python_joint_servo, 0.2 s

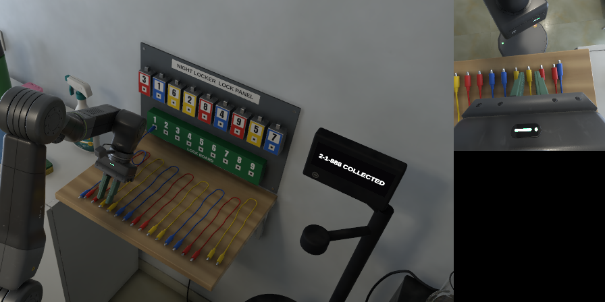R joints 11 34 83 7 95 -168, 425 -107 884, -48 21 -85, 41 91 0, 21. Torso joints 320. Base. Camera -433 -445 1858, 76 1 -65, 12 -99 12
arm.servo_j([0.186, 0.585, 1.448, 0.121, 1.650, -2.929])
arm.gripper.move(0.021)
torso.move(0.320)
base.move(0.000, 0.000, 0.000)

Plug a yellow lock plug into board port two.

arm.servo_j([0.186, 0.592, 1.460, 0.121, 1.630, -2.931])
